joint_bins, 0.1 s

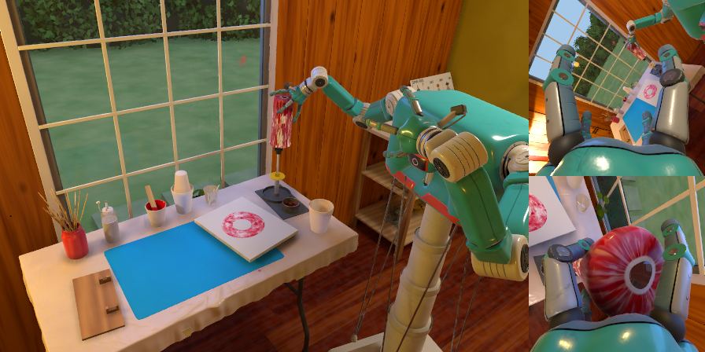R joints -16 54 50 118 44 -92 117, 307 -691 457, 52 -46 -72, -66 -75 0, 78, tips 0 -47 123, 76 0 122, 0 45 123, -76 0 122. L joints 61 43 5 88 -53 89 -128, 431 200 756, -13 -99 -11, -98 14 -14, 126, tips 0 73 123, 73 0 123, 0 -73 123, -73 0 123. Torso joints 615. Base. Camera 1008 892 1101, -32 -81 -50, -94 35 3

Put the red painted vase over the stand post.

127 124 123 127 124 134 128 128 128 128 128 128 128 128 128 128 128 128 128 128 128 128 128 128 128 128 128 255 128 128 128 128 128 128 128 128 128 128 128 128 128 128 128 128
